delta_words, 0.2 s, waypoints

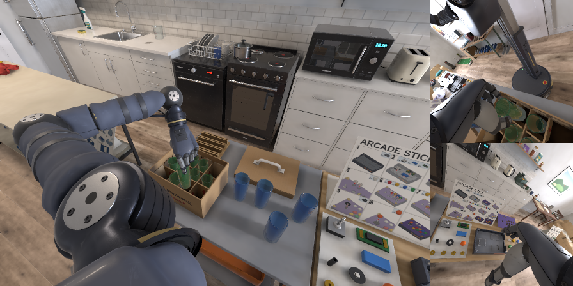R 452 204 -26, 0 100 0, 81 0 58, 96, tips 15 -12 123, 21 106 124, 4 106 125, -13 107 122, -28 104 102. L -109 465 403, 0 100 0, -39 0 92, 23, tips 15 -20 124, 15 -72 125, 7 -45 63, -10 -43 56, -22 -42 51. Base. Head 54 42. Camera 1474, 0 67 74, 100 0 0

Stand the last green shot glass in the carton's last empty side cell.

R right 0 L down 29 tipaway 0 close 15t501484497i502515497m500501501r500500500l501501501 B500500500 E500500
